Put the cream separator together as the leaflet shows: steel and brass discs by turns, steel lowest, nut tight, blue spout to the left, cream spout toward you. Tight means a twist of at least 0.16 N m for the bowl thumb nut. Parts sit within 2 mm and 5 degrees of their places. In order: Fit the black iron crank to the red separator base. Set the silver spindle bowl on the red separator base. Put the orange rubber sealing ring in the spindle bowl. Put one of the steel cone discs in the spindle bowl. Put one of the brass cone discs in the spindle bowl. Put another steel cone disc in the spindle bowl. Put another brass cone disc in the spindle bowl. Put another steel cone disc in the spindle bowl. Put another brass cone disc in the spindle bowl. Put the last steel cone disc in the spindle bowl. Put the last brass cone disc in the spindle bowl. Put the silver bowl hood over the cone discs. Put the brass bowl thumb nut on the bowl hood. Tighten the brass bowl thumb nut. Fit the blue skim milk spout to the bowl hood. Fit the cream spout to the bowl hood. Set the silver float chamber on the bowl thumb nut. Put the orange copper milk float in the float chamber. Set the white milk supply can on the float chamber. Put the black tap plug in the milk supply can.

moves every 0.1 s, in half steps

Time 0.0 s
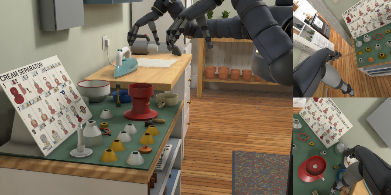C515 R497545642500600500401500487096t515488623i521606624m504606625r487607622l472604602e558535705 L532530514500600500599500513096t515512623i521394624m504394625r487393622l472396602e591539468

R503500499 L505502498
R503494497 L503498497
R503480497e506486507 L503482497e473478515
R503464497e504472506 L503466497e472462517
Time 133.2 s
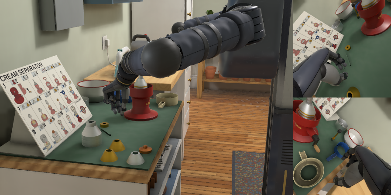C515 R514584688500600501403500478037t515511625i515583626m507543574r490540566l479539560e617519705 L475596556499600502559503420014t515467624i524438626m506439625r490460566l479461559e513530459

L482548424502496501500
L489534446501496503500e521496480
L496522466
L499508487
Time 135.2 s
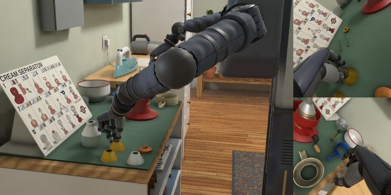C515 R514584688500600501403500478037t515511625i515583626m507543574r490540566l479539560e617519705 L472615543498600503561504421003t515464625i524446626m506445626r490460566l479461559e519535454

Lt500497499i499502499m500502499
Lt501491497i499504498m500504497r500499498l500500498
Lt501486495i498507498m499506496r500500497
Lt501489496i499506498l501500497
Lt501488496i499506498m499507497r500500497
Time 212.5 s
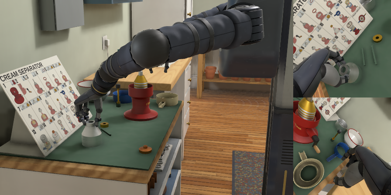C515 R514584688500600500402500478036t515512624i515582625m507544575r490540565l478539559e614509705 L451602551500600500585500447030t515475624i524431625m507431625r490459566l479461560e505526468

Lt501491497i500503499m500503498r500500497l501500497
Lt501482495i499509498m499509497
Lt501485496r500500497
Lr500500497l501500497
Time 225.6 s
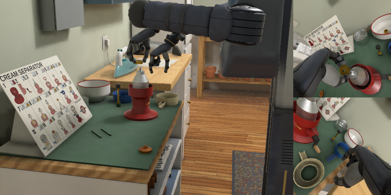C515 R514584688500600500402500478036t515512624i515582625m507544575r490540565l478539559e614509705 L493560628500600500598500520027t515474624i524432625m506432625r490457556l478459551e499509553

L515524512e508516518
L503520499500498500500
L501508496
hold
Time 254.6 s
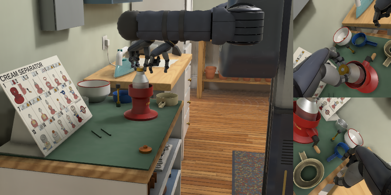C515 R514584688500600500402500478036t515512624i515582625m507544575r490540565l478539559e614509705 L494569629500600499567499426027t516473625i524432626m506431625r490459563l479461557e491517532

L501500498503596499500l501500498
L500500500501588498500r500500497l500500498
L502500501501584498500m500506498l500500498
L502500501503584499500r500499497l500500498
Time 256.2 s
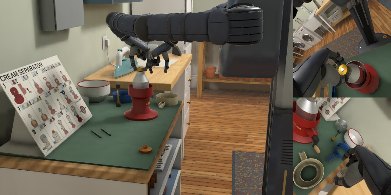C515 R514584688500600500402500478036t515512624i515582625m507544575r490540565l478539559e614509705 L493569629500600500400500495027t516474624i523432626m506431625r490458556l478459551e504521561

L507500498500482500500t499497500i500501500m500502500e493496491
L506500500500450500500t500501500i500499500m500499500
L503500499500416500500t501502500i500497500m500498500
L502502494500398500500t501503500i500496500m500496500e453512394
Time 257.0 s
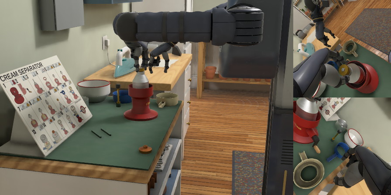C515 R514584687500600500402500478036t515512624i515582625m507544575r490540565l478539559e614509705 L493569629499600499459499409035t516478625i524428626m506428625r490458556l478459551e491516530

L504500500503422499500l501502505
L503502499500428500500t499501500r500501506l500500504e506436496
L503500499500430500500l500500503e508446507
L504500500500430500500r500501504e503486508
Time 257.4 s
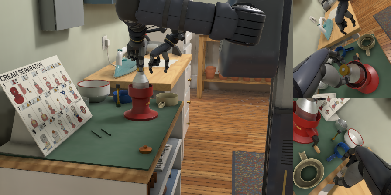C515 R514584688500600500402500478036t515512624i515582625m507544575r490540565l478539559e614509705 L493569629500600499513499401036t515479625i524427626m506428625r490460563l478461556e492502527

L506502500500430500500r500500502l501500502e496532509
L504504500500424500500r500500502e496554522
L501502498500410500500l501500502
L500502500500396500500e511534566
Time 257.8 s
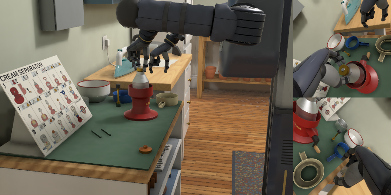C515 R514584687500600500402500478036t515512624i515582625m507544575r490540565l478539559e614509705 L493569628501600500565499424036t515479625i524427626m506428625r490460565l479461558e492507531

L503500503499392502500l500500501e517560579
L506502502498390499500
L505504498498390499500
L503502497497406501500t500494500i500506500m500505500e534512578
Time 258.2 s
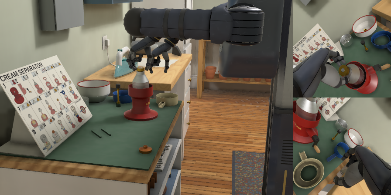C515 R514584688500600500402500478036t515512624i515582625m507544575r490540565l478539559e614509705 L493569629501600501600500494037t515479625i524427626m506428625r490460566l479461559e497516549

L503502497497442501500
L503502497498490499500t500494500i500506500m500505500
L503504497498550499500t500497499i500501499m500501499
L503504497498594499500t501493498i499502499m500503499r500500498l500500499
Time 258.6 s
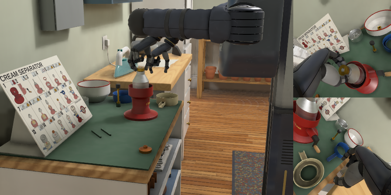C515 R514584688500600500402500478036t515512624i515582625m507544575r490540565l478539559e614509705 L493569629500600500600500503028t515475625i524432626m506431626r490460566l479461559e498516551

L503502497500610500500t500489497i499504499m500505498r500500497l501500497e463514402
Re490516505 L503500497501612498500i499505499
L503502499501612498500t499489497i499506498m500506498r500500497
L501500498500610500500r500500497l501499498
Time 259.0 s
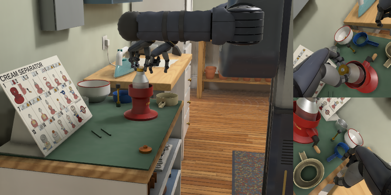C515 R514584687500600500402500478036t515512624i515582625m507544575r490540565l478539559e614509705 L494569629501600499578499437027t516474624i524432625m506431625r490460563l479461557e492518533

L501500498502600501500i500505499l501499498
L501500498503590499500r500500497l500500498
L500500500503586499500l500500498
L500500500503584499500t498489498r500499497l500500498
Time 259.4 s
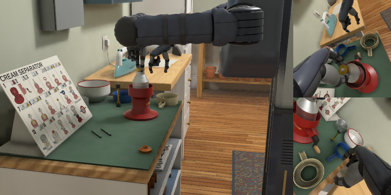C515 R514584688500600500402500478036t515512624i515582625m507544575r490540565l478539559e614509705 L494569629500600499509499400027t516474624i524433625m507431625r490460560l479460554e490521525

L502500501503584499500
L502500501501588498500r500499498l500499498
L502500501501592498500
L504502501501596498500e519496580
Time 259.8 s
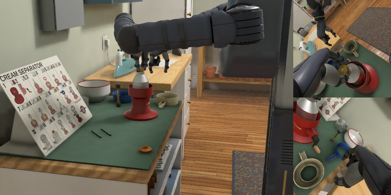C515 R514584688500600500402500478036t515512624i515582625m507544575r490540565l478539559e614509705 L493569628500600499447499415027t515474625i524433625m507431625r490459557l478459552e492527532

L504500501500602500500r500499499l500499499e525464602
L504500501500604500500
L506500500500602500500
L507500498501588498500r499499499
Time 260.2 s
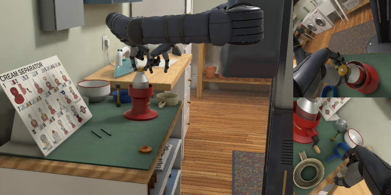C515 R514584688500600500402500478036t515512624i515582625m507544575r490540565l478539559e614509705 L493569629499600500406499465027t515474625i524433625m507431625r490458556l478458551e499522553

L508500497498550499500
L510500497498516499500
L508500497
hold
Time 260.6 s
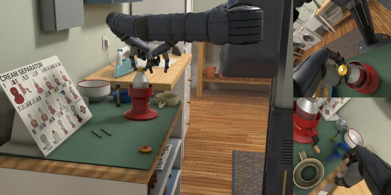C515 R514584688500600500402500478036t515512624i515582625m507544575r490540565l478539559e614509705 L493569629500600500400500495027t515474625i524433625m507431625r490458556l478458551e504521561

Lt499493498i499503499m500504499
L507500498499494502500t500498500i500501500m500501500e503496503
L505500498500478500500t500501500i500499500m500499500e490500481
L503500497502442501500t500502500i500497500m500497500
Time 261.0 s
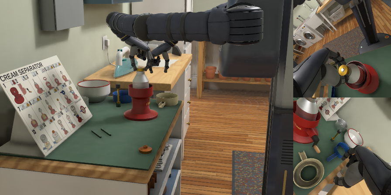C515 R514584688500600500402500478036t515512624i515582625m507544575r490540565l478539559e614509705 L493569629500600499401500488029t515476625i524433625m507431625r490458556l478458551e502521559

L503502497500410500500t500503500i500496500m500496500e451510400
L501500496500396500500i500496500
L501500496500394500500i500498500m500499500
L505500498502400501500t500502500i500499500r500501502l500501501e476480412
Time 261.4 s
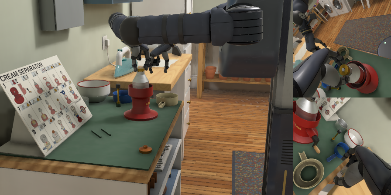C515 R514584687500600500402500478036t515512624i515582625m507544575r490540565l478539559e614509705 L493569629500600498432499426036t515478625i524428625m507427625r490458556l478458551e493521537

L504500500502406501500t500501500r500501504l500501504e485456432
L503500499502414501500r501503505l500501503
L503500499502424501500r500501506l501501505e500436477
L503500499502430501500r500500504
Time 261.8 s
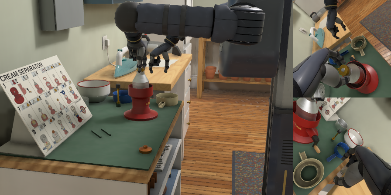C515 R514584688500600500402500478036t515512624i515582625m507544575r490540565l478539559e614509705 L493569629500600499490499401037t515479625i524428625m507427625r490460561l478460555e491508526

L504500500500430500500r500499503l500500503e507458505
L506502500501430498500r500500502l500500502e501502509
L504502501501430498500r500500502e496538511
L502502501500420500500r500500502e497552525
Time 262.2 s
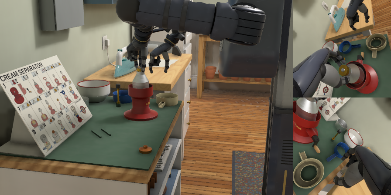C515 R514584688500600500402500478036t515512624i515582625m507544575r490540565l478539559e614509705 L494569629501600500540499408037t515479625i524428625m507428625r490460565l478460558e491505527

L503502499500406500500l501500501
L504502501499396502500e513538572
L503500503499392502500e518564582
L504502500498390499500l500501501
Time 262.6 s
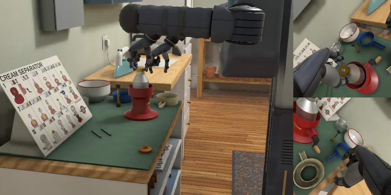C515 R514584688500600500402500478036t515512624i515582625m507544575r490540565l478539559e614509705 L493569629500600501591500459037t515479625i524428625m507428625r490459566l479460559e494514540

L503502497498390499500e536520591
L503502497497412501500t500493499i500505500m500505500
L505502498497448501500
L505504498498478499500t500494500m500505500
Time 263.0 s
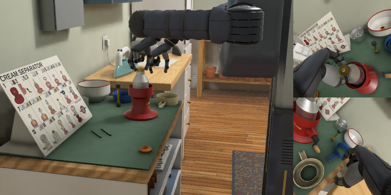C515 R514584688500600500402500478036t515512624i515582625m507544575r490540565l478539559e614509705 L493569629500600501599500517032t515477624i524430625m507430625r490459566l478461560e500518555

Lt500501500i499500500m499501500
L503502499498520499500t501491498i499504499m499506498r500500499l500500499
L503502499498558499500t502480494i498509498m499510496r500500497l501500497e475488454
L503502499500584500500t502473491i498513496m500513495
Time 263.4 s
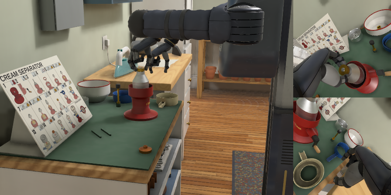C515 R514584688500600500402500478036t515512624i515582625m507544575r490540565l478539559e614509705 L494569629500600500599500511028t516474624i524432625m506431625r490459565l478461559e498516552

L501500496500594500500r500500497l501499497e467490419
L501500496500594500500i499513496m500513495r500500497l501499497
L503500499501594498500
L502500501503572499500r500500497l500500498e485508439
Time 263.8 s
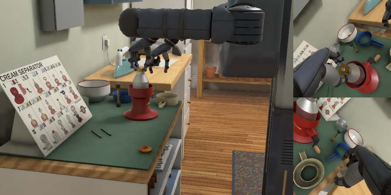C515 R514584688500600500402500478036t515512624i515582625m507544575r490540565l478539559e614509705 L494569629500600499584499445026t516473624i524433625m506432625r490460561l479460555e492515535

L503500499502536501500r500500497l500500498
hold
Lt501475491r500499497l500499498
L502500501
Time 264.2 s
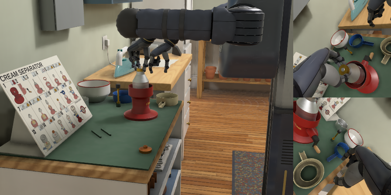C515 R514584688500600500402500478036t515512624i515582625m507544575r490540565l478539559e614509705 L494569629500600499568500426025t516473624i524433625m506432625r490459558l479460553e491515532

hold
hold
L500500500t500475491r499499499l500499499
hold
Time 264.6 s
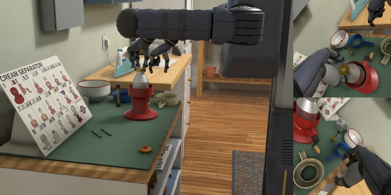C515 R514584688500600500402500478036t515512624i515582625m507544575r490540565l478539559e614509705 L494569629500600500568500426025t516473624i524433625m506432625r490458556l478459551e491515532

hold
L500500500500520500500
L500500500500542500500
L501500498502550501500
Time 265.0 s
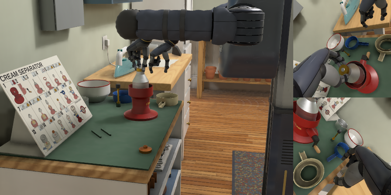C515 R514584688500600500402500478036t515512624i515582625m507544575r490540565l478539559e614509705 L493569629500600499552499415025t515473624i524434625m506432625r490458556l478458551e491516529

L501500498502546501500
L500500500500528500500
L500500500500510500500
L502500501
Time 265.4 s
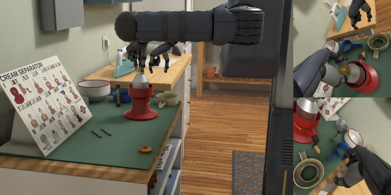C515 R514584688500600500402500478036t515512624i515582625m507544575r490540565l478539559e614509705 L493569629500600500537500407025t515473624i524434625m506432625r490458556l478458551e490517526

Le500498500
hold
hold
L502500501500522500500
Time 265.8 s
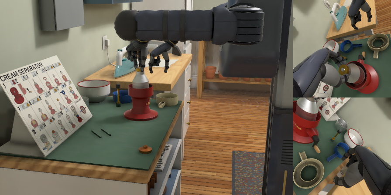C515 R514584688500600500402500478036t515512624i515582625m507544575r490540565l478539559e614509705 L493569629500600499536499407025t515473624i524434625m506432625r490458556l478458551e490516526

L502500501500542500500
L501500498500548500500
L503500499502546501500
L502500501503530499500
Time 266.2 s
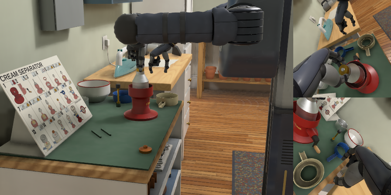C515 R514584688500600500402500478036t515512624i515582625m507544575r490540565l478539559e614509705 L493569629500600500503500400025t515473624i524434625m506432625r490458556l478458551e490519524

hold
L502500501500502500500
hold
L504500501500504500500
L504500500500522500500
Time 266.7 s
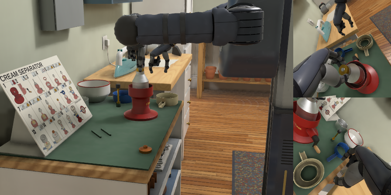C515 R514584688500600500402500478036t515512624i515582625m507544575r490540565l478539559e614509705 L493569629501600500500500400025t515473624i524434625m506432625r490458556l478458551e490520525

L503500499500540500500
L502500501500548500500
L504500500500546500500
L504500500500528500500
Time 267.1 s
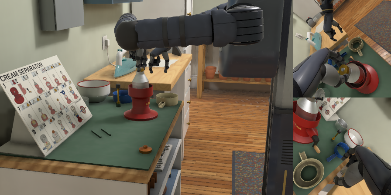C515 R514584688500600500402500478036t515512624i515582625m507544575r490540565l478539559e614509705 L493569629500600499473500404025t515473624i524434625m506432625r490458556l478458551e491524527

L504500501500510500500
hold
hold
L503500499500520500500e503502514
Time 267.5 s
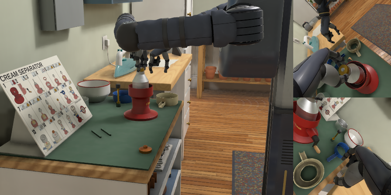C515 R514584688500600500402500478036t515512624i515582625m507544575r490540565l478539559e614509705 L493569629500600499465500406025t515473624i524434625m506432625r490458556l478458551e491525528

L503500499500542500500
L502500501500550500500
L504500501502546501500
L504500500502528501500
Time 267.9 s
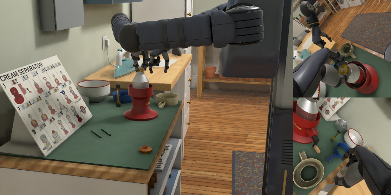C515 R514584688500600500402500478036t515512624i515582625m507544575r490540565l478539559e614509705 L493569629500600499440500420025t515473624i524434625m506432625r490458556l478458551e493526535

L504498500500510500500
hold
hold
L504500500500520500500e506486524
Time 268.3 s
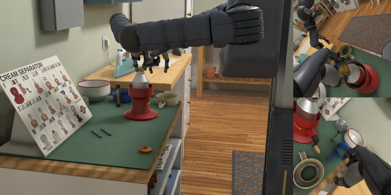C515 R514584688500600500402500478036t515512624i515582625m507544575r490540565l478539559e614509705 L493569629500600500434500425025t515473624i524434625m506432625r490458556l478458551e493527536

L503500499500540500500
L502498501500548500500
L504498500500546500500e521496557
L504498500500530500500
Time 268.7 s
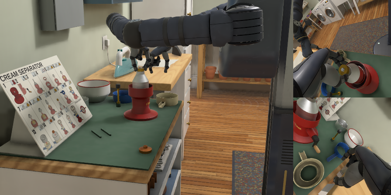C515 R514584688500600500402500478036t515512624i515582625m507544575r490540565l478539559e614509705 L493569629500600500414500449025t515473624i524434625m506432625r490458556l478458551e496524545

hold
L505498498
hold
L505500498499504502500
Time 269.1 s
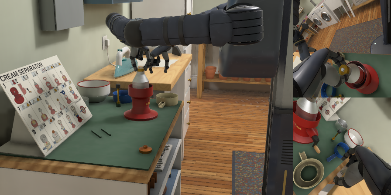C515 R514584688500600500402500478036t515512624i515582625m507544575r490540565l478539559e614509705 L493569629500600500411500453025t515473624i524434625m506432625r490458556l478458551e496524546

L504500500499520502500
L504498500500538500500
L505500498500548500500e532478566
L505498498500548500500
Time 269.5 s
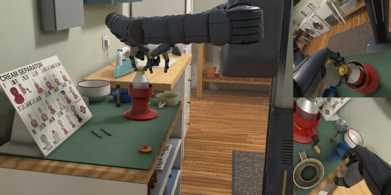C515 R514584688500600500402500478036t515512624i515582625m507544575r490540565l478539559e614509705 L493569629500600500403500475025t517473624i524433625m506432625r490458556l478458551e500522554

L505498498500530500500
L506498496500512500500t497475491i498514496m500512496r500499500
L506498496
Lt495475491m500511496
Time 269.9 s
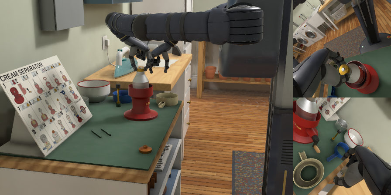C515 R514584688500600500402500478036t515512624i515582625m507544575r490540565l478539559e614509705 L493569629500600500401500488025t519473624i524433625m506433625r490457556l478458551e502520559

hold
Lt494475491
hold
L506498496
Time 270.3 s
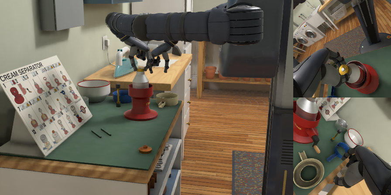C515 R514584688500600500402500478036t515512624i515582625m507544575r490540565l478539559e614509705 L493569629500600500401500488025t519473624i524433625m506433625r490457556l478458551e502520559

Lt493475491
hold
hold
L506498496500496500500t496487496i499507498m500506498
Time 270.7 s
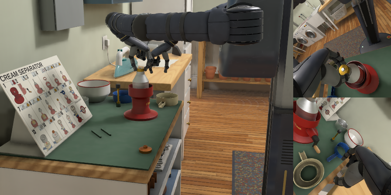C515 R514584688500600500402500478036t515512624i515582625m507544575r490540565l478539559e614509705 L493569629500600500401500488025t518473624i524433625m506433625r490457556l478458551e502520559

L506498496500484500500t501500500i500500501m500501500
L505498498500454500500t501501500i500498500m500499500e475502454
L503498497499424502500t501502500i500497500m500497500
L502500494501410503500t500502500i500496500m500496500
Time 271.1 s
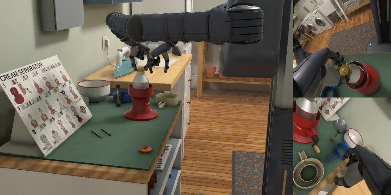C515 R514584688500600500402500478036t515512624i515582625m507544575r490540565l478539559e614509705 L493569629499600499410499457030t518476624i524431625m506431625r490457556l478458551e496521548

L504502495502406501500t500502500i500497500e468498411
L503502497501406498500i500499500
Re483512504 L503500499503406499500t499502500r500501504l500501501e485462434
L504500501502414501500t498501500i500499500l501502505e493438457
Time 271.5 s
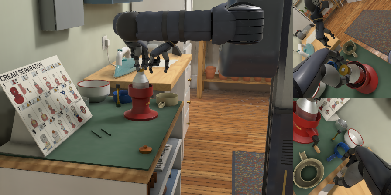C515 R514584688500600500402500478036t515512624i515582625m507544575r490540565l478539559e614509705 L493569629500600499458499409035t518478624i524428625m506428626r490458557l478458551e491516529

L503500499502422501500i500499500r500503504l500502504
L503502499500438500500t498495500i500505500m500506500r500502507l501502507e507438494
L504502500500462500500r500501506
L504500500500482500500m500506500
